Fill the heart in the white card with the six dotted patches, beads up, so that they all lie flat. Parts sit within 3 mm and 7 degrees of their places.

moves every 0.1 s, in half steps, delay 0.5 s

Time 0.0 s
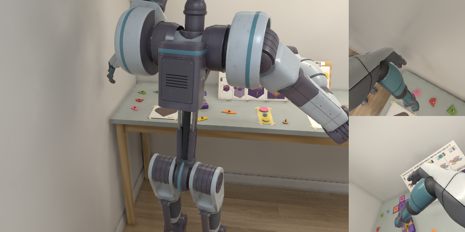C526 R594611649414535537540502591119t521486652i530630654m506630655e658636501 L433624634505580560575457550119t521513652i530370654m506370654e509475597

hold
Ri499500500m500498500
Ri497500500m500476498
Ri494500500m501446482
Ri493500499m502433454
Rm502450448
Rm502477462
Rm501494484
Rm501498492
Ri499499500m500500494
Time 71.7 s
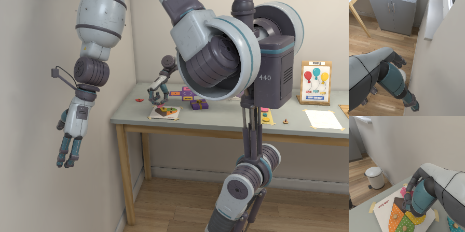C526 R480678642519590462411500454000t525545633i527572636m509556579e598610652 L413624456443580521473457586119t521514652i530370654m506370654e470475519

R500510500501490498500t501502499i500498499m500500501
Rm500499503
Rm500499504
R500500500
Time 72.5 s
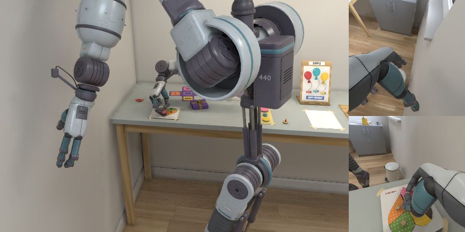C526 R484686640531590470429501429000t525545633i527572636m509556580e589613650 L413624456443580521473457586119t521514652i530370654m506370654e470475519

R500502498
hold
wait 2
R498506500493500506500
R498512500488500511500
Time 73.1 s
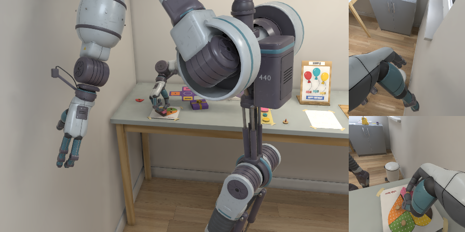C526 R484686640531590470429501429000t525544633i527572636m509555583e589613650 L413624456443580521473457586119t521514652i530370654m506370654e470475519

R500516500490500511500m500500501
R500514500494500510500
R500512500
R502510500
R500504500
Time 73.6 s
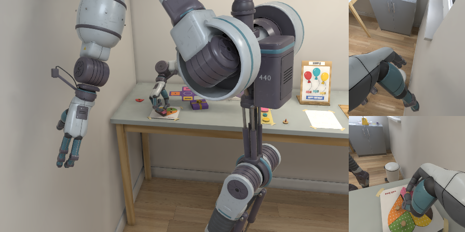C526 R484686639529590469429499429000t525544633i527572636m509555583e589613650 L413624456443580522473457586119t521514652i530370654m506370654e470475518

R500504500
hold
R502500501
R505500503
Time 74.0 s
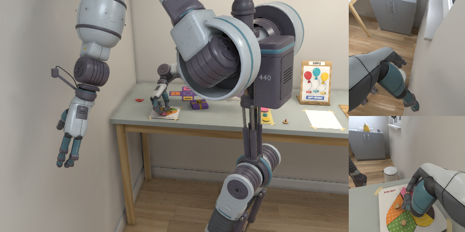C526 R484689639523590464430490430000t525544633i527572636m509555583e590617648 L413624456443580521473457586119t521514652i530370654m506370654e470475519

hold
R502502500501500496500
R500502500504500491500
R498504499507500488500
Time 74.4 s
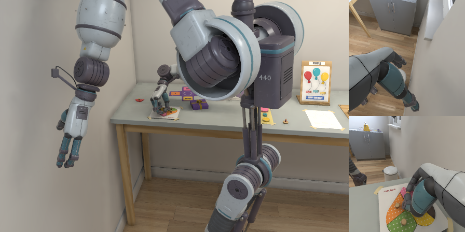C526 R483690639524590464430490430000t525544633i527572636m509555583e589617648 L413624456443580521473457586119t521514652i530370654m506370654e470475519

R496504499507500488500
hold
R500502498
R500502500
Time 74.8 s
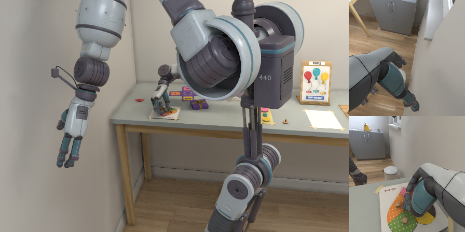C526 R484690639525590464429491430000t525544633i527572636m509555583e590617648 L413624456443580521473457586119t521514652i530370654m506370654e470475519

hold
hold
hold
Rt500501500i500499500
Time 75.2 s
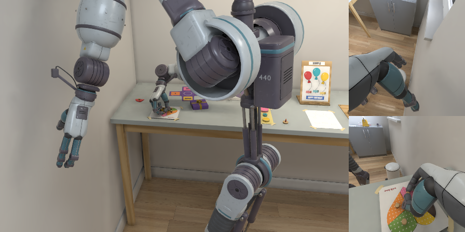C526 R484691639531589468429499429000t525544633i527572636m509555583e587616648 L413624456443580521473457586119t521514652i530370654m506370654e470475519

R500500500t499500500i500500501
Rt500499500i500501500
hold
Rt501499500i500501500
Rt500498500i500502500
Rt500495500i499505500
hold
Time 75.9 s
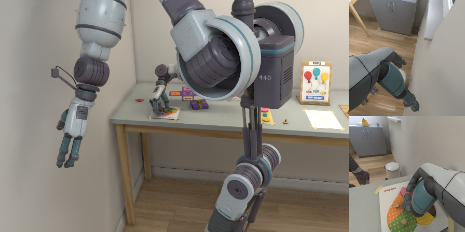C526 R484691639531590468429499429000t525543633i527573636m509555583e587616648 L413624456443580521473457586119t521514652i530370654m506370654e470475519

hold
Rt500499500i500502500
hold
R500500500t500501500
R500496500
R500492500
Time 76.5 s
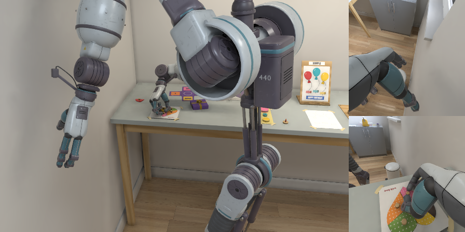C526 R484691639531590468429499429007t525539633i526577636m509555583e587616648 L413624456443580521473457586119t521514652i530370654m506370654e470475519

R500488500m500500503
R500482500t499500500i500499500m500499506e504486507
R500472502500504500500m500500507
R499462506500510500500m500500506
R498456517500516500500
R493450539500522500500
